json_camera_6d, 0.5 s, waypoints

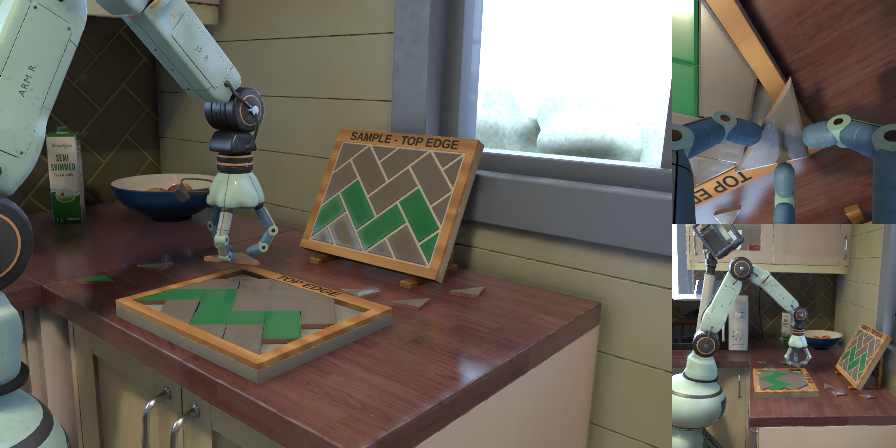R -172 57 1104, -2 97 22, 23 -21 95, 36, tips 0 -29 133, 21 13 133, -21 13 132. Base. Camera 359, 1 -98 -22
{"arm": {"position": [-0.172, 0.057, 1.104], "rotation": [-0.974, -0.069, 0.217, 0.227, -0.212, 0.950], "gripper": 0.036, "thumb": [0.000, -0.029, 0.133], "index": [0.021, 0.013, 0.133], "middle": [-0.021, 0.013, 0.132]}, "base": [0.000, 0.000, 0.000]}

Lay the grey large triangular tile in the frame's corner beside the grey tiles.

{"arm": {"position": [-0.161, 0.068, 1.095], "rotation": [-0.999, -0.004, -0.046, -0.044, -0.215, 0.976], "gripper": 0.022, "thumb": [0.000, -0.023, 0.130], "index": [0.018, 0.009, 0.130], "middle": [-0.018, 0.009, 0.130]}, "base": [0.000, 0.000, 0.000]}
